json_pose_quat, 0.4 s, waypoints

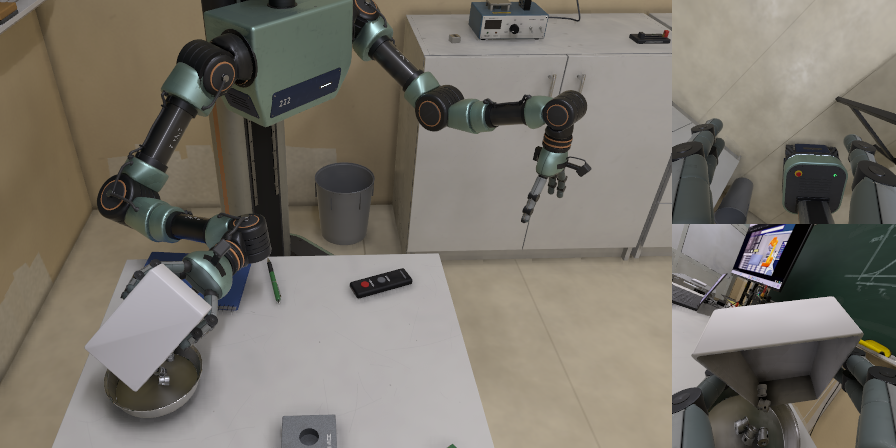R 455 -640 864, 26 -96 6, -83 -19 52, 97, tips 0 -59 146, 12 54 147, -12 56 147. L 656 237 732, 0 0 -100, 0 -100 0, 126, tips 0 75 145, 12 -74 147, -12 -74 147. Camera 1080 -928 1488, -55 60 -58, 73 68 0
{"right": {"position": [0.455, -0.640, 0.864], "rotation": [0.581, 0.637, -0.257, 0.437], "gripper": 0.097, "thumb": [0.000, -0.059, 0.146], "index": [0.012, 0.054, 0.147], "middle": [-0.012, 0.056, 0.147]}, "left": {"position": [0.656, 0.237, 0.732], "rotation": [0.001, -1.000, 0.000, 0.001], "gripper": 0.126, "thumb": [0.000, 0.075, 0.145], "index": [0.012, -0.074, 0.147], "middle": [-0.012, -0.074, 0.147]}}

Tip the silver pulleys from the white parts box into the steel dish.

{"right": {"position": [0.448, -0.633, 0.860], "rotation": [0.588, 0.604, -0.247, 0.477], "gripper": 0.082, "thumb": [0.000, -0.033, 0.146], "index": [0.012, 0.036, 0.147], "middle": [-0.012, 0.036, 0.147]}, "left": {"rotation": [0.001, -1.000, 0.000, 0.000]}}
